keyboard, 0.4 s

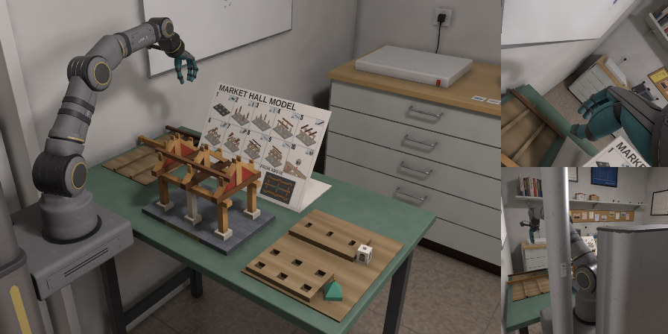R -216 539 1604, -1 100 1, 61 0 79, 21, tips 13 22 105, 18 56 105, 3 56 105. Base. Camera 803, 0 48 88, 100 0 0

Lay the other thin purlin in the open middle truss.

> d9 f69 w35 k1 x1
